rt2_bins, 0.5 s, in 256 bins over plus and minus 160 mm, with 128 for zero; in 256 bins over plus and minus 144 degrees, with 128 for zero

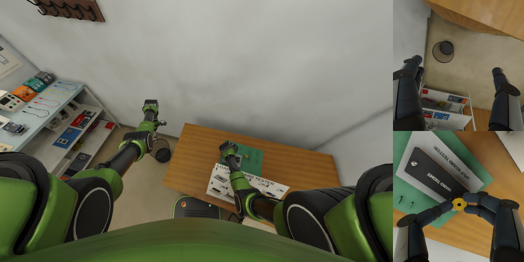R 486 -233 54, 2 3 -100, -48 88 2, 16, tips 0 -17 130, 12 16 131, -12 16 130. L 596 305 192, 0 0 -100, -100 0 0, 126, tips 0 75 145, 12 -74 147, -12 -74 147. Base. Camera 103 3 1049, 52 2 -86, 3 -100 0

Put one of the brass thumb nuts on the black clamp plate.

0 129 128 123 127 129 128 254 128 129 128 128 128 128 128 127 128 128 128 128 128 128 128 0 128 128 128 128 128 128 128 128 128 128 128 128
